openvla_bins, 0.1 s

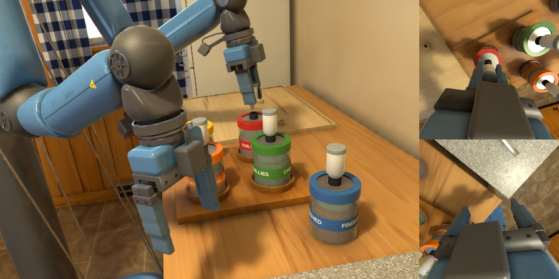R -30 111 475, 22 93 31, -57 38 -73, 94. L 101 -101 813, 26 92 31, -46 40 -79, 28. Base. Camera 410, -10 -91 -39

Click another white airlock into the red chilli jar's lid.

128 128 128 128 128 128 255 128 128 128 128 128 128 50 128 128 128
